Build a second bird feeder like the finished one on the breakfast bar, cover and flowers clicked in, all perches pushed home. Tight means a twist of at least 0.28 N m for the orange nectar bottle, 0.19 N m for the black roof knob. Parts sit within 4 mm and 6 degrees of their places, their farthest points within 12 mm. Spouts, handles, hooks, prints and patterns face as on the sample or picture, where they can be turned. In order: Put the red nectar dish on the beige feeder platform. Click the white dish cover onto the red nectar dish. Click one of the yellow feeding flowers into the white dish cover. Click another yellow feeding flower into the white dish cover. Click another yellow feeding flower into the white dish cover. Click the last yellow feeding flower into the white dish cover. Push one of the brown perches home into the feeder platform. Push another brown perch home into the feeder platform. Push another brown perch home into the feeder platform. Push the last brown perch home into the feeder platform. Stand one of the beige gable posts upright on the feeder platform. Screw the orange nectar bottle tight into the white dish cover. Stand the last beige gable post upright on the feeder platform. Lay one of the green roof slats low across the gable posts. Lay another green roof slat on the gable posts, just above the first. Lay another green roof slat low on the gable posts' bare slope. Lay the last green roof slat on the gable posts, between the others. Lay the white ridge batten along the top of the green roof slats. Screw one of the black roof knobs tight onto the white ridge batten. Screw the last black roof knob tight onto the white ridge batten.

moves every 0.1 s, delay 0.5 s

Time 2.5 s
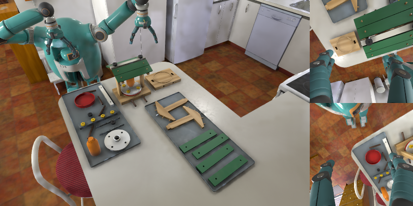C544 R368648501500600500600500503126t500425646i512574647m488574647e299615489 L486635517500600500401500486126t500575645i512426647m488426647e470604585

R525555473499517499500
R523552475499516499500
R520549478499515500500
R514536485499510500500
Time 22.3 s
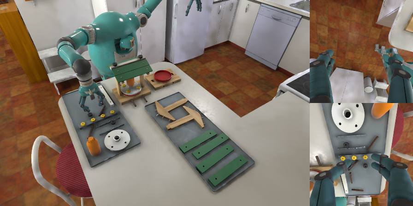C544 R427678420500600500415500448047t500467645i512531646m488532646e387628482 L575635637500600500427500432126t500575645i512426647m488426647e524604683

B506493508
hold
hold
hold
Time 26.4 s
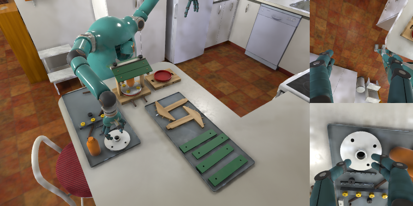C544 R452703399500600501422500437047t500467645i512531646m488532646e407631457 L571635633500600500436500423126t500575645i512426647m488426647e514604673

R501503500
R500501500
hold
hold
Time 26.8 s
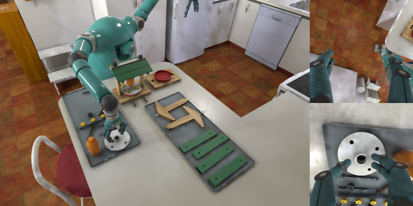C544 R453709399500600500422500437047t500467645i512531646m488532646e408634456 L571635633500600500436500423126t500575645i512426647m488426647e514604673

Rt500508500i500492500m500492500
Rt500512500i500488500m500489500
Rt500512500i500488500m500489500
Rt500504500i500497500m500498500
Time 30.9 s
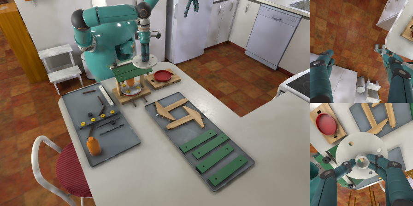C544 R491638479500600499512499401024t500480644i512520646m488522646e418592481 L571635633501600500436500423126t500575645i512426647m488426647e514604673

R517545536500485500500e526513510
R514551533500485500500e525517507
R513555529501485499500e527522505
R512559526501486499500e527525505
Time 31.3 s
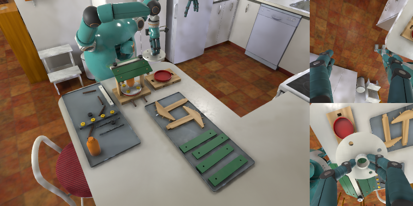C544 R503646504500600499533499406024t500480644i512520646m488522646e430591489 L571635633500600500436500423126t500575645i512426647m488426647e514604672

R511558523500487500500e526526507
R509554521500488500500e524526508
R507545516501491500500e519523506
R504529509501495499500
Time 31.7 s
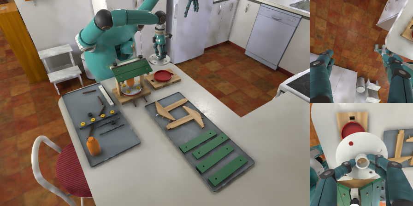C544 R511664520500600499553499415024t500480644i512520646m488522646e442597493 L571635633500600500436500423126t500575645i512426647m488426647e514604673

R502515503500498499500
R500505500
hold
hold
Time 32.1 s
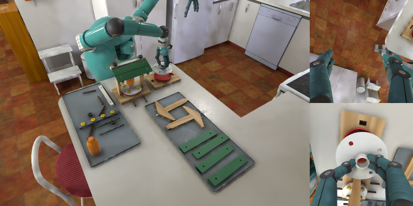C544 R516689530500600499569500427024t500480644i512520646m488522646e454609496 L571635633500600500436500423126t500575645i512426647m488426647e514604673

R500502501
R500505502
R500508503499500499500
R500510503
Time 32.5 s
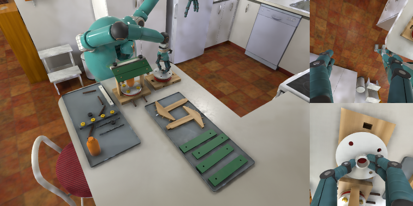C544 R517698533501600500572499431024t500480644i512520646m488522646e457613497 L571635633500600500436500423126t500575645i512426647m488426647e514604673

R500510503
R500509501
R500508500
R500507500
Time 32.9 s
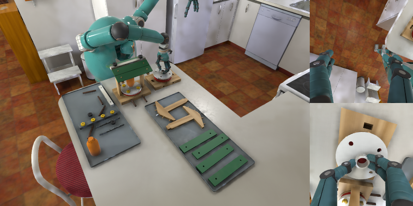C544 R517699533501600500572499431024t500480644i512520646m488522646e457613497 L571635633500600500436500423126t500575645i512426647m488426647e514604673

R500507500t500527487i500476490
R500507500
hold
hold
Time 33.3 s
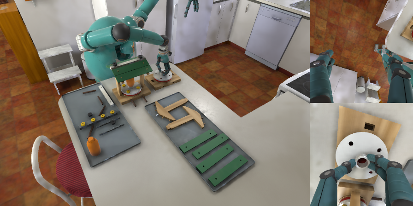C544 R517703534502600499572498431024t500480644i512520646m488522646e459615498 L571635633500600500436500423126t500575645i512426647m488426647e514604673

R499505500t500515495i500488496m500487496
R499503500t500501500i500500501m500500501
R499502500t500499500i500501500m500501500
R499500500t500498500i500502500m500502500
Rt500497500i500503500m500503500
R500499500t500492500i500508500m500508500
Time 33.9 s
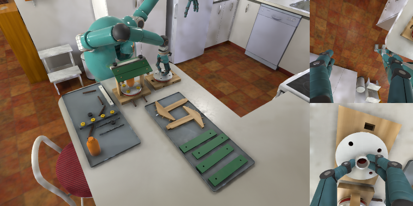C544 R517704534502600499572498431025t500479644i512520645m488521645e459615498 L571635633500600500436500423126t500575645i512426647m488426647e514604672

R500493500t500491501i500510501m500509501
R500485500m500506501
R500482500i500504501
R500484500i500501500
R500491500
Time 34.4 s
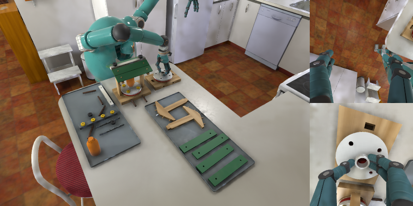C544 R517704534502600499572498431031t500476644i512523646m488525646e459615498 L571635633500600500436500423126t500575645i512426647m488426647e514604673

hold
R500500500
hold
Rt500499500
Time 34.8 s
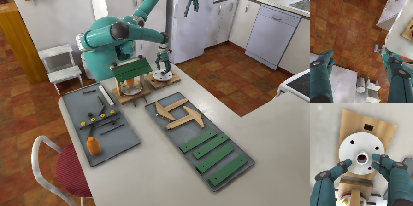C544 R517698534502600499572498431047t500468645i512532647m488532647e457613498 L571635633500600500436500423126t500575645i512426647m488426647e514604673

Rt500493502i500506501m500506501
Rt500483504i500520503m500519503
Rt500467502i500533502m500529502
Rt500464498i500534499m500535498
Rt500473496i500523497m500526497
Ri500513497
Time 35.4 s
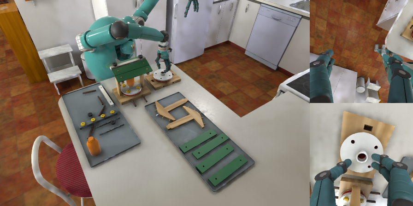C544 R517696534502600499572498431048t500467645i512532647m488532647e457612498 L571635633500600500436500423126t500575645i512426647m488426647e514604673

hold
hold
R498491498t500505500i500496500m500496500e496492501
R496480495t500513500i500488500m500488500
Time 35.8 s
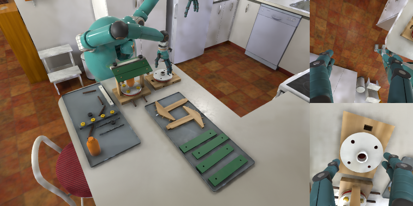C544 R517696534502600499572498431115t500433648i512565649m488564649e457612498 L571635633500600500436500423126t500575645i512426647m488426647e514604673

R492462490499501500500
R489450487500502500500t500510499i500490499m500490499
R487442484500503500500t500507500i500490500m500490500
R485442483500503500500t500506500i500489500m500489500e473474494
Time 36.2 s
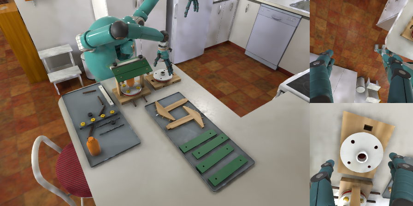C544 R517696534502600499572498431126t500425645i512574647m488574647e457612498 L571635633500600500436500423126t500575645i512426647m488426647e514604673

R484442481500503500500t500505500i500488500m500488500e472475495
R482447479500503501500t500506500i500489499m500489500e472481492
R478452475500502501500t500507500i500489494m500489495e471485490
R475458470500502501500t500508500i500488489m500488490e469487488
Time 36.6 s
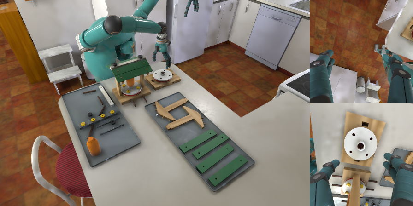C544 R513678530502600499571498429104t500439645i512560647m488560647e450604496 L571635633500600500436500423126t500575645i512426647m488426647e514604673

R470465465500503501500t500508499i500487485m500487484e466491484
R465473459500503501500t500509496i500489489m500489488e461496479
R462482456500502500500t500509492i500491494m500490493e458500477
R460488453500502500500t500509489i500497498m500497498e456504477
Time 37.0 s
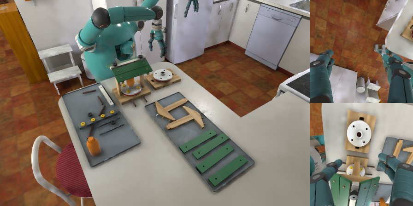C544 R505654521502600499568498426084t500446646i512546646m488547647e438594492 L571635633500600500436500423126t500575645i512426647m488426647e514604673

R459493452500503501500t500512487i500497499m500496499e456508478
R459498452500503501500t500510491i500498500m500498500e457511480
R459503453499502500500t500507497i500499500m500499500e457512483
R460509452499502501500t500500504i500495499m500495499
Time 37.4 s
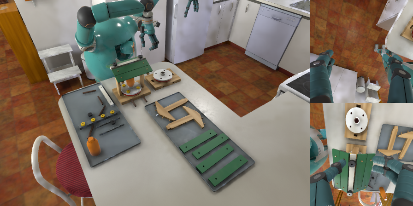C544 R492640505502600499565498424057t500456643i512530632m488531632e423590485 L571635633500600500436500423126t500575645i512426647m488426647e514604673

R461515454500503501500t500494503i500499500m500499500
R463521457500503501500t500500498
R468530463500502501500m500502500
R473538468500502500500i500501500
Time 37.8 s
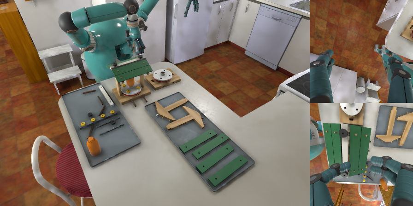C544 R474638485502600499562498422040t500470630i512527630m488527631e403593475 L571635633500600500436500423126t500575645i512426647m488426647e514604673

R478546474500503500500t500503499m500501500e475520494
R481551478500503500500e480519495
R485555481500502500500t500502500e484517496
R486558483500502500500
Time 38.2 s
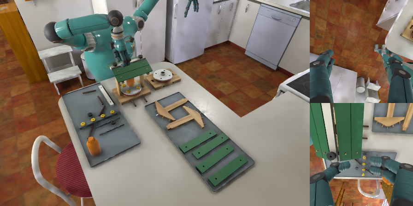C544 R457646466501600499559499419040t500468631i512525630m488525630e386602469 L571635633500600500436500423126t500575645i512426647m488426647e514604673

R487559485500503500500
R488560486
R489558487500502500500
R490553489500502500500
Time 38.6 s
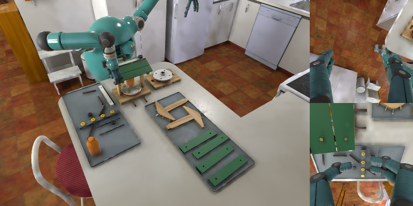C544 R448666455501600500556499417037t500472629i512526630m488526630e375611466 L571635633500600500436500423126t500575645i512426647m488426647e514604673

R494538493e503506497
R497522496
R499509499
hold
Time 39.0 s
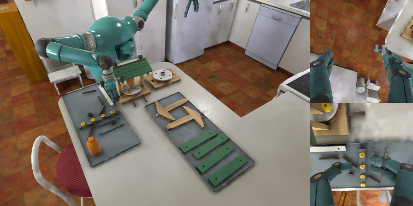C544 R442692448500600500553500415037t500472629i512526630m488526630e371619463 L571635633500600500436500423126t500575645i512426647m488426647e514604673

R500500500
hold
hold
R500505500500501500500
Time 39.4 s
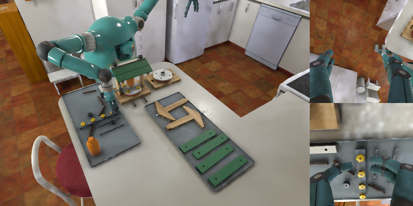C544 R440706445500600500552500414037t500472629i512526630m488526630e372622462 L571635633500600500436500423126t500575645i512426647m488426647e514604673

R499511500
R498516501
R499518501
R499514501
R500508500
hold
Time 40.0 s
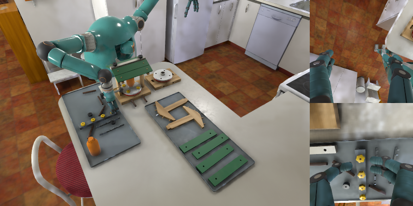C544 R440707445500600499551499414037t500472629i512526630m488526630e372623461 L571635633500600500436500423126t500575645i512426647m488426647e514604673

R500501500501501500500
hold
R500500500500500500500
hold
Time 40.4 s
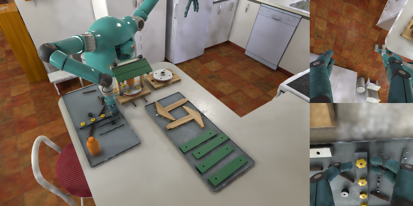C544 R439714446500600499551500414037t500472629i512526630m488526630e373624460 L571635633500600500436500423126t500575645i512426647m488426647e514604673

Rt500504500i500496500m500496500
Rt500512500i500488500m500488500
hold
Rt500509500i500493500m500490500
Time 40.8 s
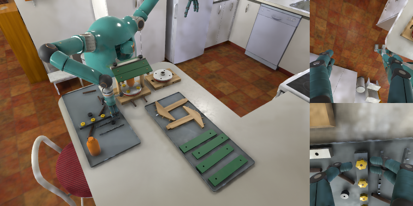C544 R439715446500600500550500414037t500472629i512526630m488526630e374624460 L571635633500600500436500423126t500575645i512426647m488426647e514604673

Rt500497500i500495500m500495500
Rt500499497i500497498m500497498
Rt500505494i500493496m500493495
Rt500512492i500492494m500491494
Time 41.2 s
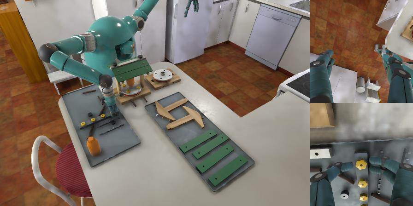C544 R439715446500600500551500414029t500476630i512522630m488523630e374624460 L571635633500600500436500423126t500575645i512426647m488426647e514604673

Rt500511494i500492496
Rt500513494i500489495m500488495
hold
Rt500513494
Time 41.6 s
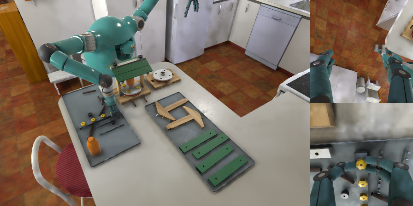C544 R439715446500600500551500414019t500479630i512515631m488515631e374624460 L571635633500600500436500423126t500575645i512426647m488426647e514604673

hold
R500499500
R500493500
R501485500
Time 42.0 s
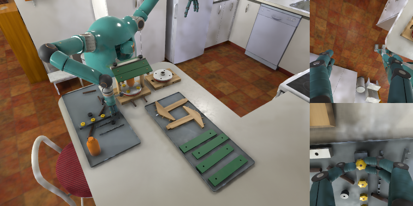C544 R439715446500600500551500414018t500480628i512514630m488515630e374624460 L571635633500600500436500423126t500575645i512426647m488426647e514604673

R503470503500499500500
R505457506500497500500
R509447508500496500500e496486507
R511443510500496501500e501484506
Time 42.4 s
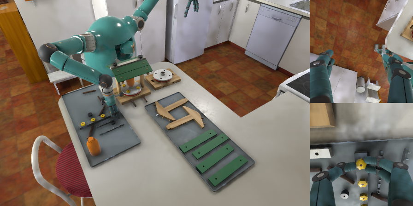C544 R439715446500600500551500414017t500481629i512514631m488515631e374624460 L571635633500600500436500423126t500575645i512426647m488426647e514604673

R513439512500495501500e505484505
R513439514500495500500e507484505
R514441515500495500500
R516444516500494501500t500512494i500488494m500487493
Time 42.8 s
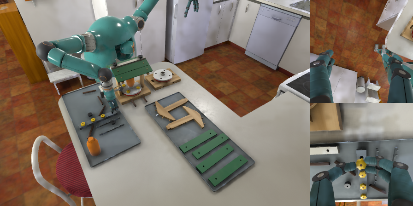C544 R441703447500600500552500415017t500481629i512514631m488515631e371622462 L571635633500600500436500423126t500575645i512426647m488426647e514604673

R520448519500494501500
R524452523500495500500
R529459529500495500500e530475509
R534466535500495500500
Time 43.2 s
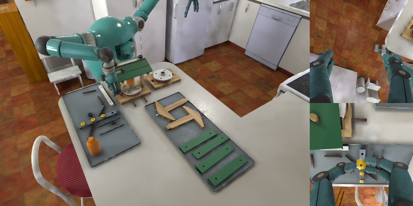C544 R446677452501600500558499419017t500481629i512514631m488515631e372615464 L571635633500600500436500423126t500575645i512426647m488426647e514605673

R539475540500495500500
R542485542500495500500
R544493543500494500500e544484515
R544499545500494500500t500512495i500489494m500488493e546486518
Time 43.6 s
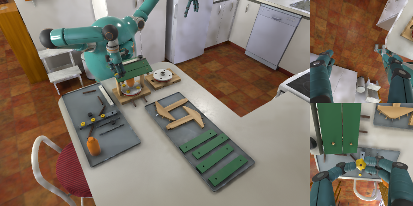C544 R454654460500600500565500424017t500480629i512514631m488515631e381607466 L571635633500600500436500423126t500575645i512426647m488426647e514605673

R543506545500495500500e545490519
R542513543501495500500e544496518
R540521541501495499500e541500517
R537530538500494499500
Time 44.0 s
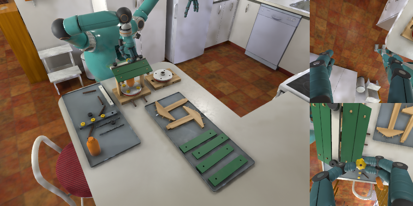C544 R470642477500600500571500429017t500480629i512514631m488515631e397598471 L571635633500600500436500423126t500575645i512426647m488426647e514604672

R532538533500494499500
R527545528501495499500
R522550523501495499500e530517507
R518554519500494500500e527519506
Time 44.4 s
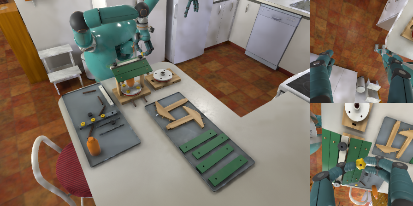C544 R489644496499600500576500435017t500480630i512514631m488515631e417593479 L571635633500600500436500423126t500575645i512426647m488426647e514604673

R516558517500494500500t500511494i500490494m500489493e527523505
R515559516500495499500e526526504
R513557514500495499500e524527504
R510550511501496500500e521525505
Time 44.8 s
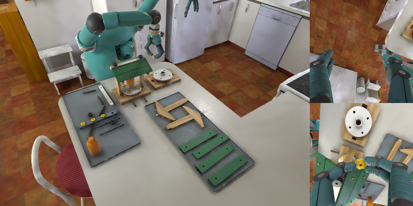C544 R503660511500600500581500442017t500480630i512514631m488515631e434598484 L571635633500600500436500423126t500575645i512426647m488426647e514604673

R507535507
R503521503500499499500
R501509501
hold
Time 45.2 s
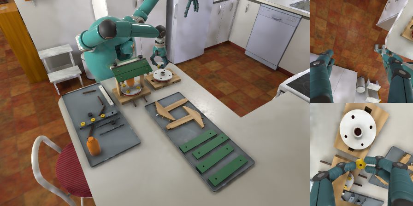C544 R511684518500600500586500448017t500480630i512514631m488515631e446608487 L571635633500600500436500423126t500575645i512426647m488426647e514604673

hold
hold
R500502500501500501500
R500504499503500501500
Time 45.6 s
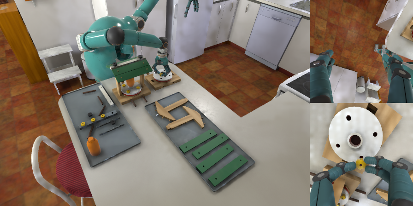C544 R514700522500600500588500452017t500480630i512514631m488515631e453616489 L571635633500600500436500423126t500575645i512426647m488426647e514604673

R501507499504500501500
R501509499
R500510500502500500500
R500510501501500500500
R500511500
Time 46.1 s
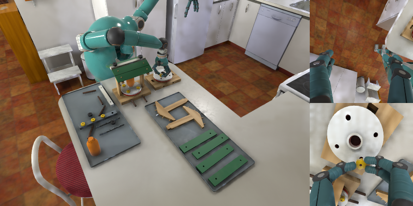C544 R514702522500600501588500452017t500480630i512514631m488515631e453617489 L571635633500600500436500423126t500575645i512426647m488426647e514604673

R500513500
R499513500t500513495i500489494m500488493
R499512500i500489494
Rt500514493m500488495
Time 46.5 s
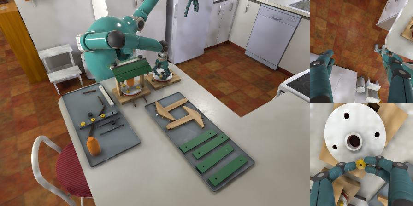C544 R514705521499600505588503452017t500480630i512514631m488515631e453620487 L571635633500600500436500423126t500575645i512426647m488426647e514604673

hold
hold
R499507500t500508497i500494498m500494498
R499504500t500500501i500500501m500499500
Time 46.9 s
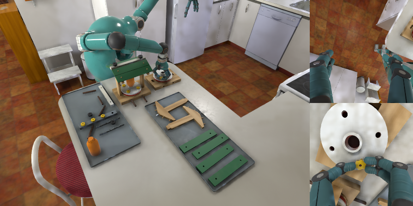C544 R515708522500600505588503452017t500480629i512513630m488514630e454622487 L571635633500600500436500423126t500575645i512426647m488426647e514604673

R499501500t500499500i500501500m500501500
R499499500t500497500i500503500m500503500
Rt500496500i500504500m500504500
R499498500t500492500i500511500m500510500
R499492500t500495501m500509501
R499483499i500508501
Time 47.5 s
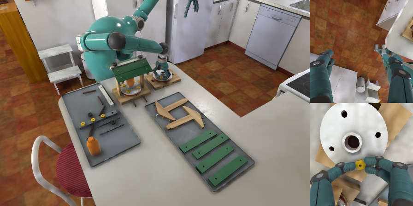C544 R515708522499600505588503452018t500479629i512513630m488515630e454622487 L571635633500600500436500423126t500575645i512426647m488426647e514604672

R496469495500501500500t500500501e490481499
R492456491499503500500t500501500m500502500e483473498
R488445488499504500500i500501500m500501500e477470495
R485440486500505501500e473471494
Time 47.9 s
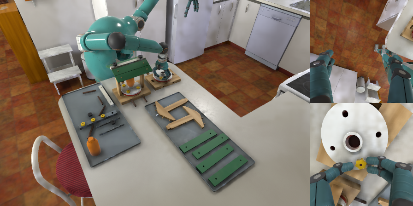C544 R514707522499600505588503452030t500473629i512520630m488521630e454622486 L571635633500600500436500423126t500575645i512426647m488426647e514604673

R483441483500505501500e471474493
R482439481499505500500e470473496
R479444479499505501500e470478495
R476447477499505501500e468481494
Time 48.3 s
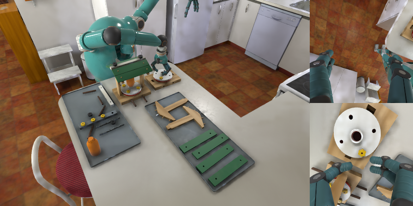C544 R512692519500600504586503450036t500472629i512525631m488526630e449614486 L571635633500600500436500423126t500575645i512426647m488426647e514604673

R471455472500505501500e466485491
R467461467500506501500e462489489
R462470462499506501500e460495486
R457476458499505501500e455499484
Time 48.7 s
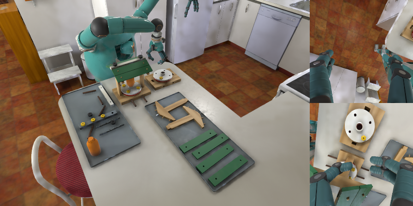C544 R504666512500600504582502443036t500473629i512526631m488526630e437602483 L571635633500600500436500423126t500575645i512426647m488426647e514604673

R454485456499505501500e453503484
R454489455499505500500e452507485
R453499454499505501500e453512486
R453505454500505501500e455516487
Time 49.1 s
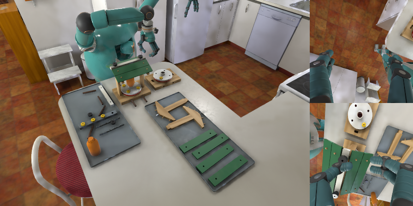C544 R491647499500600504577502437036t500473629i512526631m488526630e422595479 L571635633500600500436500423126t500575645i512426647m488426647e514604673

R455510456499505500500e456519489
R455517457499506500500e458520492
R458526460499505501500
R463532464499505501500
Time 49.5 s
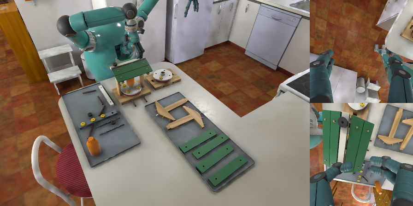C544 R471641480500600503573502431036t500473629i512526631m488526630e401596473 L571635633500600500436500423126t500575645i512426647m488426647e514604673

R468541469500505500500
R473548474500505500500
R476554478499505500500
R479558481499505500500
